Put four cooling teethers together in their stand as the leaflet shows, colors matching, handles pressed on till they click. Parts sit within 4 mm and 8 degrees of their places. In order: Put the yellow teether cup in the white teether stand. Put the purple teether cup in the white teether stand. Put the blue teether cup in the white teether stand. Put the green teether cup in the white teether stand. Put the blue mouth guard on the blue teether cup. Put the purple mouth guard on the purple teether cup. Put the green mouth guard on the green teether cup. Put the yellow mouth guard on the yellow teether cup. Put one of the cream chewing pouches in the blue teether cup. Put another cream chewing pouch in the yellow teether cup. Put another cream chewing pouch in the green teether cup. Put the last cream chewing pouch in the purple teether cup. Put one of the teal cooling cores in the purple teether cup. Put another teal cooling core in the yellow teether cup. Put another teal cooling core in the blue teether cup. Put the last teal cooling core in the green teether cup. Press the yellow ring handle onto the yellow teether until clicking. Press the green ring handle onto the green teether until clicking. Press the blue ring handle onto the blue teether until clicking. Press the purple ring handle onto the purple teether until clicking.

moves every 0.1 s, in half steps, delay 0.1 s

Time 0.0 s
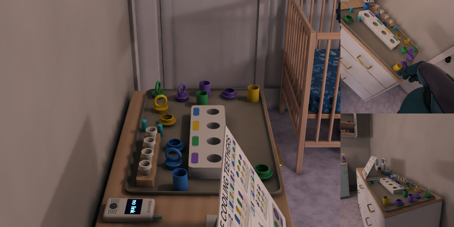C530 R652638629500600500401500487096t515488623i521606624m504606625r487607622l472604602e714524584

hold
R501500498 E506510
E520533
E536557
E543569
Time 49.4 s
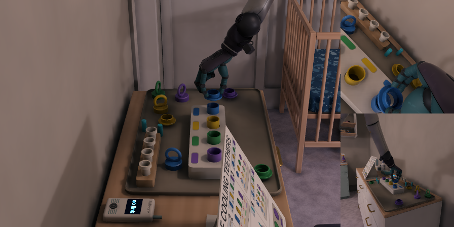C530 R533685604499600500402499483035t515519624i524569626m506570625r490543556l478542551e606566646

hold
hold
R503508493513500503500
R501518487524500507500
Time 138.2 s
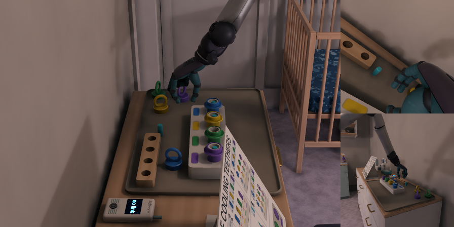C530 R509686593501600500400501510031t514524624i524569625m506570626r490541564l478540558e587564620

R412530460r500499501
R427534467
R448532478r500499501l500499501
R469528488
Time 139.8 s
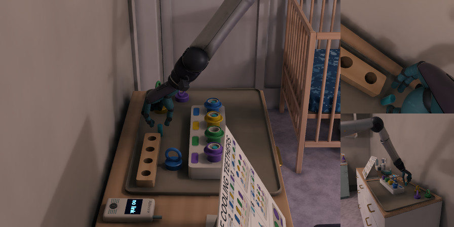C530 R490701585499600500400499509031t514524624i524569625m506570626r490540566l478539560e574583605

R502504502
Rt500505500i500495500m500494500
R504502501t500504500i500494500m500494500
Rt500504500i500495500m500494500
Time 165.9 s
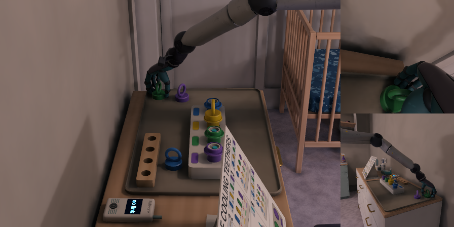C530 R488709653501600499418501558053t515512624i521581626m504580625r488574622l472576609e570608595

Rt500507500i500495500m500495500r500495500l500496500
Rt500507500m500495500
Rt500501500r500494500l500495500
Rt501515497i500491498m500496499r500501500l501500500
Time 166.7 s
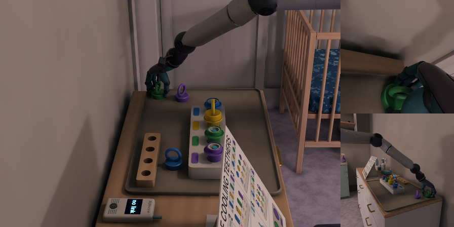C530 R488709653500600499419501558042t515520624i521578626m503577625r488571622l473573609e570608595

hold
Rm501486496
hold
hold
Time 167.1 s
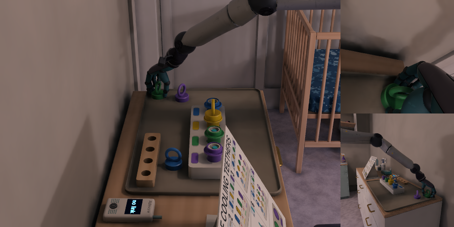C530 R488709653500600499419501558042t515520624i521578626m504577626r488570622l473572609e570608595

R502482500
R502464500
R502438500
R502416500e498442482
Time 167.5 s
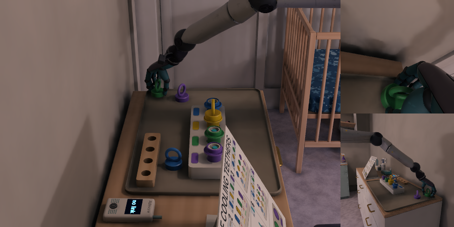C530 R488706653500600499419501558042t515520624i521578626m504577625r488570622l473572609e570606594

R505394497500498500500e503422475
R510382488
R519384465500496500500
R530396440500494500500
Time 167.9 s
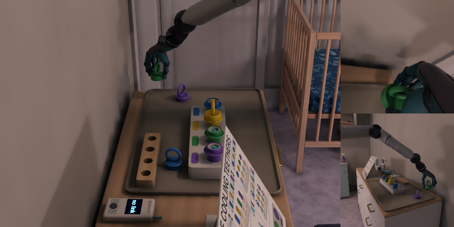C530 R489688652500600499418500557042t515520624i521578626m504577625r488570622l473572609e570592591

R540412418500494500500
R546428402500494500500
R551444393500494498500
R554456388500494498500t503538486
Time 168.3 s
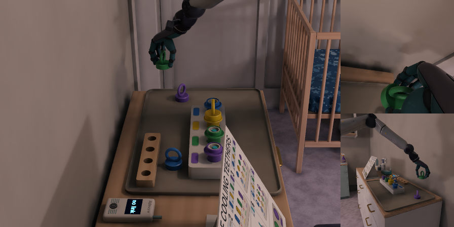C530 R495673638499600500416500554042t515520624i521578626m504577625r488570622l473572609e575572581

R555466386500494498500e544438421
R555474384500494500500e547446422
R557482383500494500500e549456422
R557488383500494498500e549462424
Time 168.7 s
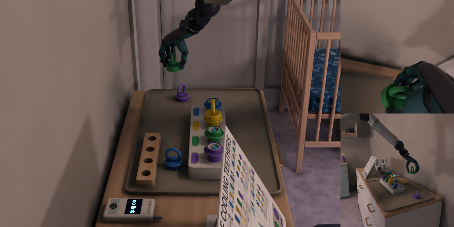C530 R504667617500600500414500551042t515520624i521578626m504577625r488570622l473572609e584559568

R557492383500494498500e549470424
R557498383500494498500e551478422
R557504383500494500500e551486422
R557510385500494500500e552496419
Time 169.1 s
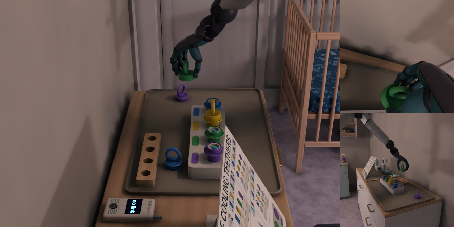C530 R514666596500600500412500548042t515520624i521578626m504577625r488570622l473572609e593552555

R555516386500494500500e552504417
R556526388500494498500e549514416
R554538390500494498500e544524421
R551548397500494500500e539532426
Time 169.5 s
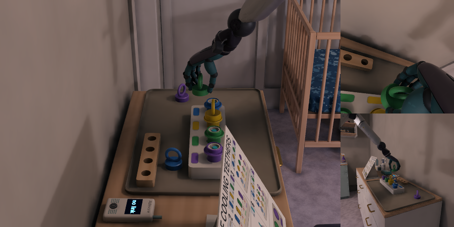C530 R524669576500600500411500545042t515520624i521578626m504577625r488570622l473572609e602552541

R543558413498494500500e523534446
R534564431
R522560459500496500500e484526493
R514550479e475518509
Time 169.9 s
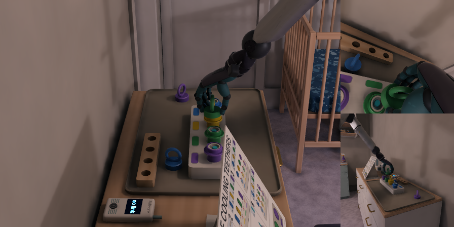C530 R531680560500600500409500542042t515520624i521578626m504577625r488570622l473572609e607557531

R507530492e478510513
Re489504506
R502502502498500500500
hold
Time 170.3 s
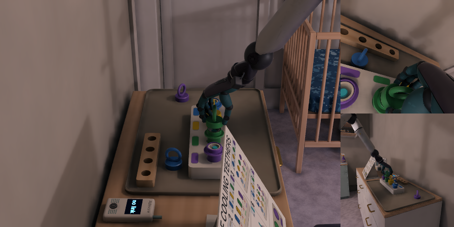C530 R532685558500600500409500541042t515520624i521578626m504577625r488570622l473572609e603560532

hold
Rt502538486i500474494m501486496
hold
hold
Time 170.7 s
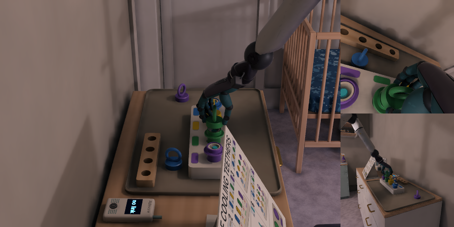C530 R531685558500600499409500541042t514520624i521577626m504577625r488570622l473572609e602559533

R503498503
R503498505
hold
Rt506538487m500485496
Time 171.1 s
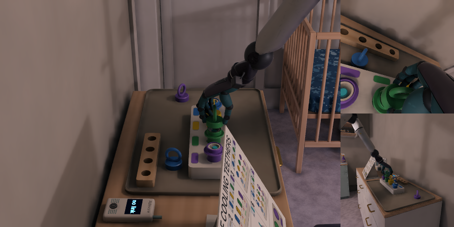C530 R532685559500600499409500541042t512520624i522577626m504577625r488570622l473572609e602559534

hold
hold
R502506502509500496500t507538486e548568408
R497510497517500492500e587628350
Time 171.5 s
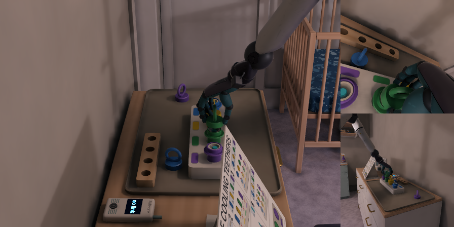C530 R532685559500600500409500542042t513520624i522577626m504577625r488570622l473572609e602559534

R494508483525500493500e609666340
R492502483525500495500e592652386
R496506491523500493500
R498510498517500494500
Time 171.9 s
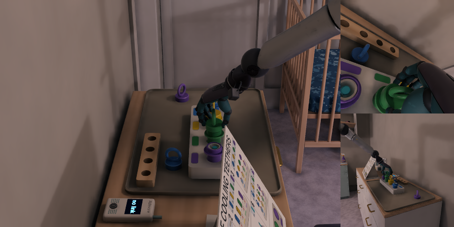C530 R531687557505599511409500541042t515520624i522577626m504577625r488570622l473572609e617581511

R500510502
R502506502
R505504503
R503502505498500500500
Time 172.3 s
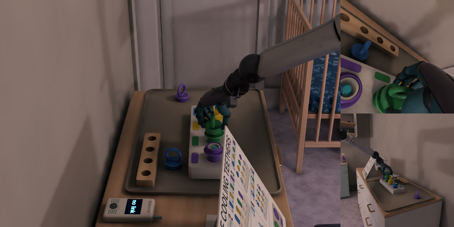C530 R531689557507598519409499541042t515520624i522577626m504577625r488570622l473572609e621592506

R504500507497500503500
R504500507493500504500
R504500507489500504500
R504502509485500505500
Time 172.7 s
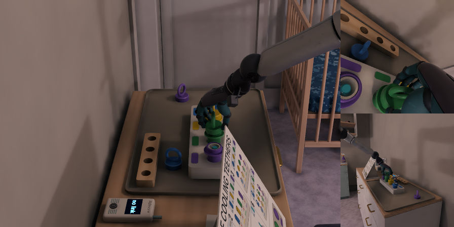C530 R531689558506598516409499541042t515520624i522577626m504577625r488570622l473572609e620590507

R504502507483500508500
R509508512483502508500
R508506510483502508500
R503498505485500507500e417398626
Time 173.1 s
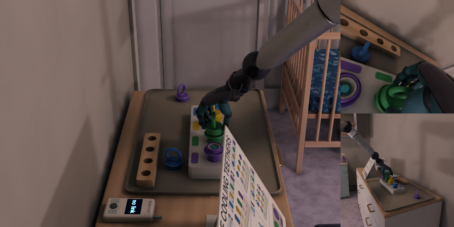C530 R531691559502600507409499542042t515520624i522577626m504577625r488570622l473572609e611576516

R500490500e448434589
Re480472539
hold
R502498500
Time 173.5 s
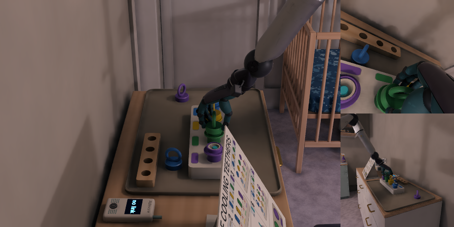C530 R531690559499600502409499542042t515520624i522577626m504577625r488570622l473572609e600563532

hold
hold
hold
R500500502
R500506500
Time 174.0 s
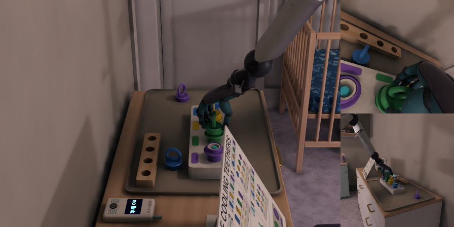C530 R531690558500600501409499542042t515520624i522577626m504577625r488570622l473572609e600563532

R500510500
R500512500
R500510502
R503512503
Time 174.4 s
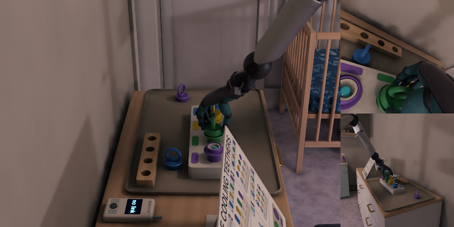C530 R531691558500600501409499542042t515520624i522577626m504577625r488570622l473572609e599564532

R503514503
R503516503
R505520503
R505524503
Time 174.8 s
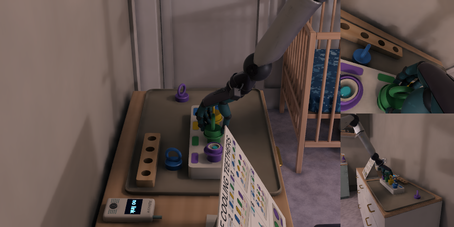C530 R530692558499600501409499542042t515520624i522577626m504577625r488570622l473572609e598565533

R505526503t504539485i498476494m500487497
R504524501
hold
hold
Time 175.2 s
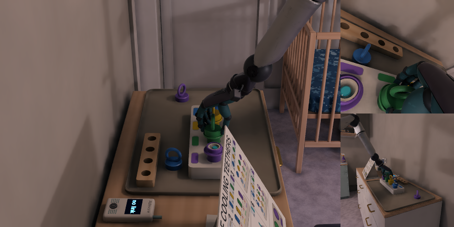C530 R530693558498600501409498542042t514520624i521577625m503576625r488570622l473572609e597565534

R505510503
R505500503
R504496501
R505494503
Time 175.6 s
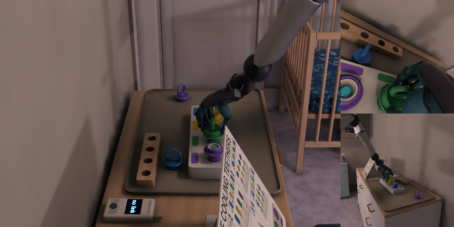C530 R530693558499600502409498542042t514520624i521577625m503576625r488570622l473572609e598565533

R505494503
Rt504530491i500481496m501490498
Rt501511498i500493499m500496499
R503496503t500499500i500501500m500501500r500501500l500501500
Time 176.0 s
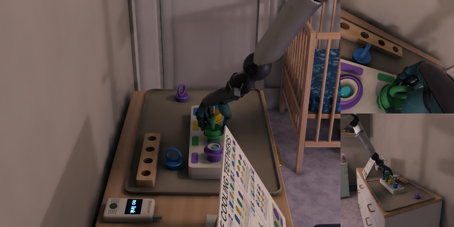C530 R531692558500600501409499542042t514520624i521578625m503577625r488570622l473572609e599565533

R502496502t500497500i499503500m500503500r500504500l500504500
R502492502t500496500i500505500m500505500r500506500l500506500
R502482502t501486500i500513500m500513500r500516500l501513500
R503466503t501488500i500510500m500509500
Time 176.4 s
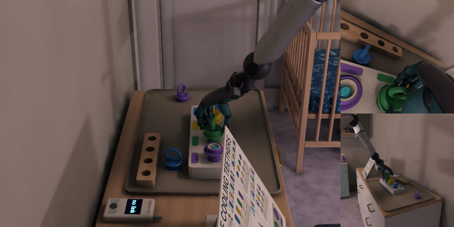C530 R531691558500600501409499542049t514517624i521581625m503580626r488574622l473575610e599564532

R503442503500504500500t501492500i500502500m501503500
R498420502500508500500t500499500l500503500e601536397
R481408488498518500500l499503500e613576380
R463408479498530500500e594602396
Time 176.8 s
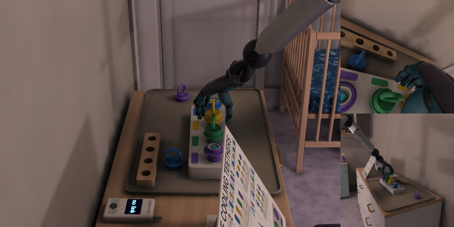C530 R530681558500600501410499544066t515506624i521587626m504587626r488587622l473588610e609565523

R436438469500540500500
R414484459500544500500
R402534455500546500500
R404568455500548500500
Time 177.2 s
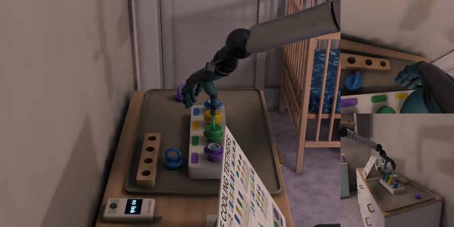C530 R518672552500600500423500564065t515506624i521587626m504586626r488587622l472589609e620586508

R416584461500546500500
R432586468500542500500
R452574476498534502500
R470558486498524502500
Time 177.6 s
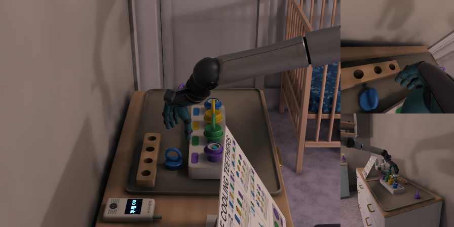C530 R503687545501600501443500582065t515506624i521587626m504586626r488587622l472589609e608609513

R486536493498514502500e473540526
hold
R500506500
hold
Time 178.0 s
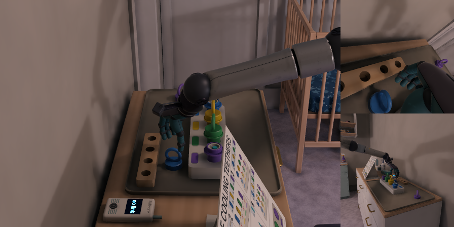C530 R500693543500600501450500587065t515506624i521587626m504586626r488587622l472589609e603617519

hold
hold
R500510502498502500500
R500522502
R500538502
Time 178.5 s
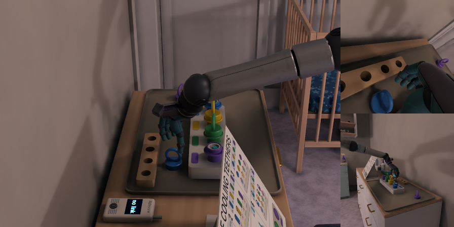C530 R500694543500600500451500587065t515506624i521587626m504586626r488587622l472589609e602618519

R502548502
R502552502
R502550502
R502542502
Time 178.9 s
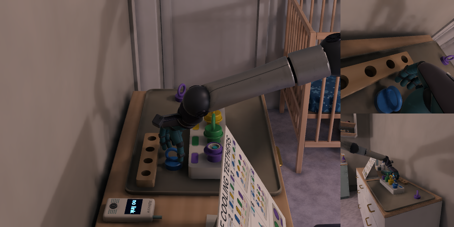C530 R500703543500600500451500587065t515506624i521587626m504586626r488587622l472589609e601622521

R502530502
R502518502
R502510502t500506501i500496500m500495500r500495500l500497500
hold
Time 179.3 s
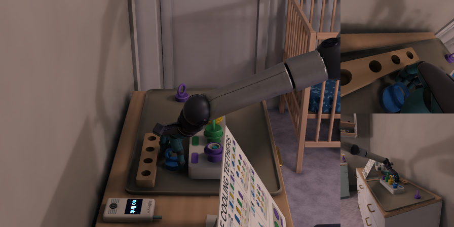C530 R500708543500600500451500587065t515506624i521587626m504586626r488587622l472589609e600626523

R503502503t500505500i500496500m500495500l500497500
Rt500503500i500496500m500495500r500495500l500497500
Ri500495500m500495500r500495500l500496500
Rt500503500i500495500m500494500r500495500
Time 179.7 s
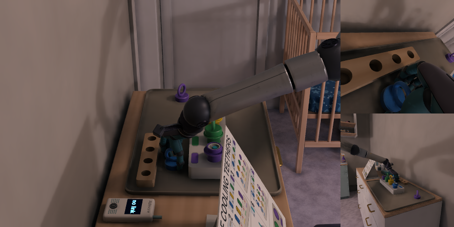C530 R500709543500600500451500587053t515513625i521581626m504580626r488581622l473584610e600626523

Rt500504500i500495500m500494500r500495500l500497500
Ri500494500m500494500r500495500l500497500
Rt500499500i500494500m500500499r500494500l500496500
Rt501507499i500496499m500497499r500494500l500491500
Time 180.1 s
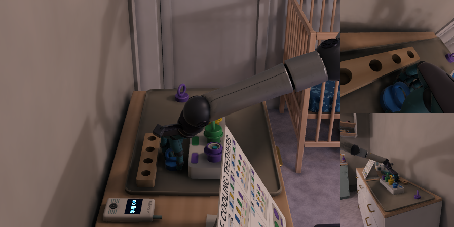C530 R500709543500600500451500587046t515514625i521576626m504575626r488575622l472580610e600626523

Rt502524495i500490498m500494498
Rt503539488i500483495m500490497
R502496502t503542486i499479494m500488496
R502484502i499476494m500485496r500498500l500498500
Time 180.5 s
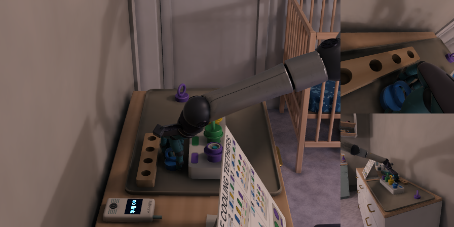C530 R500709543500600500451500587042t515518624i521576625m504575625r488569622l472571610e600626523

R502468502t503538487i499475493
R502446502500496500500e510476481
R503428503500490500500e515464474
R506418509500478500500
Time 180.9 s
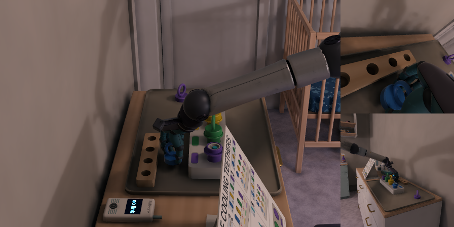C530 R500703543500600500450500586042t515518624i521576625m503575626r488568622l472570610e601624522

R510416516500466500500
R516422527500458500500
R522426536500456500500
R526432546500454500500e517402484
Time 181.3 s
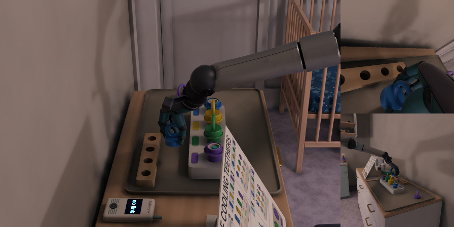C530 R501689546500600499433501575042t515518624i521576625m503575626r488568622l472570610e605612515

R530438553500454500500
R533446560500454500500
R536452564502456500500
R539458567502456500500
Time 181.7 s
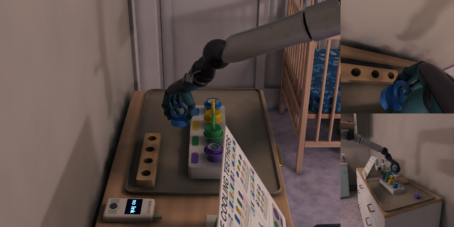C530 R506679555500600499415501553042t515518624i521576625m503575626r488568622l472570610e607592515

R541464567500456500500
R535472558500464500500m502484495
R528480545500472502500
R522486534502478500500e468410636
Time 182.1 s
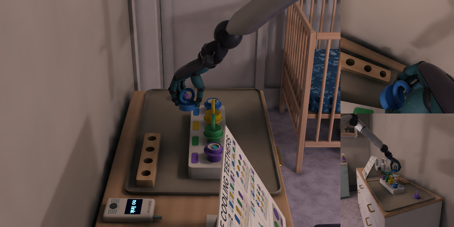C530 R512673566500600499405501532042t515518624i521576625m504575626r488568622l472570610e600563533

R523492532502480498500e469424660
R521488532500478498500e470434686
R526486544500474500500e479446705
R527480551500468502500e493462698
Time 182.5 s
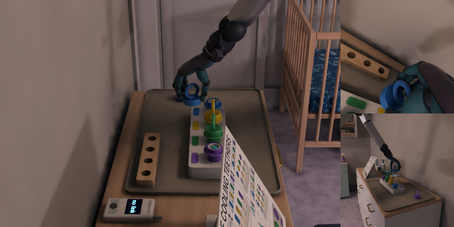C530 R516672570501600500402501521042t515518624i521576625m504575626r488568622l472570610e594549560

R533484556498462502500e507480685
R536488562498458500500
R539496569498456500500
R543502575498456500500
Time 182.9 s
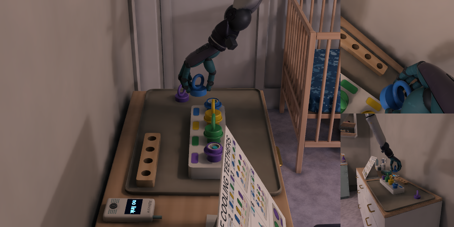C530 R521670582500600501400500497042t515518624i521576625m504575626r488568622l472570610e594543593

R543510575498456500500
R544518572498454498500
R541530569498454498500
R538540563498454500500
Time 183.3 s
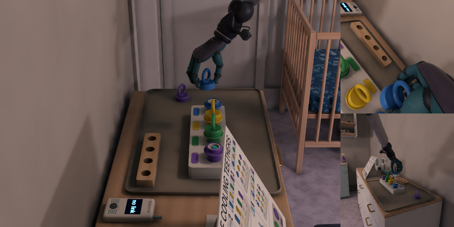C530 R528672594500600501405501470042t515518624i521576625m504575626r488568622l472570610e601547622

R532550553498458500500
R523556538498462500500
R515552523498468500500
R508542510498476500500
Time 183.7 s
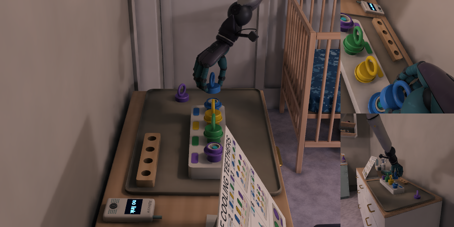C530 R533680603500600500415500447042t515518624i521576625m504575626r488568622l472570610e606559642

R507528505500484500500
hold
R504504499
hold
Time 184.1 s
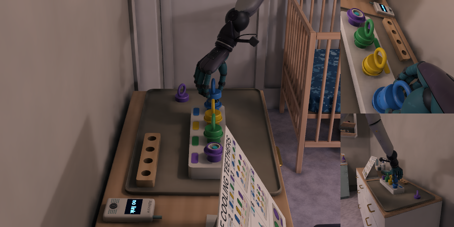C530 R534685604500600500421500439042t515518624i521576625m504575626r488568622l472570610e607567647

hold
hold
hold
R502498498
R499498496
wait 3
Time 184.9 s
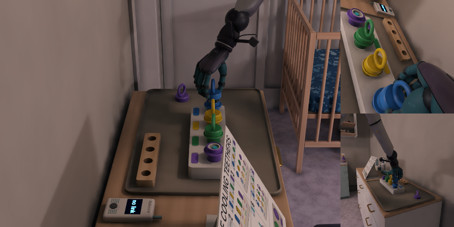C530 R534685604500600500421500439042t515518624i521576625m504575626r488568622l472570610e606567646

R502498500500488500500i499475494m500483494
R502498500500478502500
R503502497506480507500
R507504494511490514500
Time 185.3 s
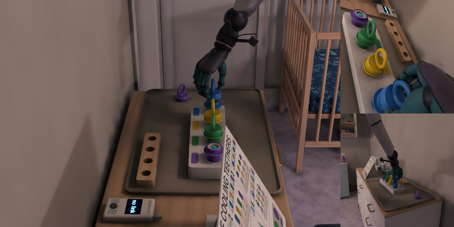C530 R534685604500600500423500436042t515518624i521576625m504575626r488568622l472570610e606568647

R509504492516496519500
R510506492517498521500
R509510492516500519500
R507512494514500515500
